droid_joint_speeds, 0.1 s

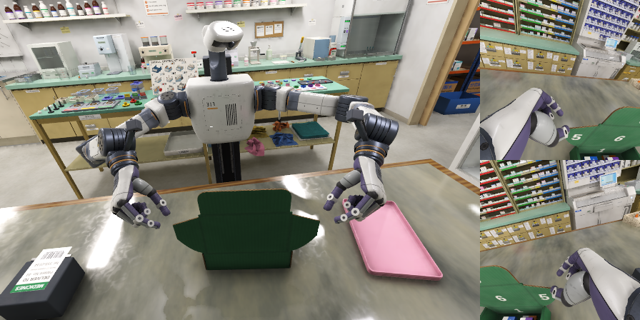R joints 70 48 -52 99 58 -60 84, 680 -171 214, 28 69 -67, 93 -38 0, 11, tips 15 28 124, 15 65 125, 6 44 75, -10 40 66, -21 39 59. L joints 91 48 -80 74 101 -44 45, 727 208 215, 10 -74 -67, -99 -13 0, 11, tips 15 -29 124, 15 -65 125, 6 -44 74, -10 -40 66, -21 -39 59. Torso joints 572. Base. Camera 1041 -15 569, -84 7 -53, 12 99 -5

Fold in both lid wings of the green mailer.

[-0.04, -0.04, -0.02, 0.03, -0.09, 0.02, 0.07, 0.88, 0.000, 0.000, 0.000, 0.000, 0.000, 0.000, 0.000, 0.000, 0.000, 0.000, 0.000, 0.000, 0.000, 0.000, 0.000, -0.02, 0.01, -0.04, 0.10, -0.08, 0.07, 0.12, 0.88, 0.000, 0.000, 0.000, 0.000, 0.000, 0.000, 0.000, 0.000, 0.000, 0.000, 0.000, 0.000, 0.000, 0.000, 0.000, -0.001, 0.000, 0.000, 0.00]
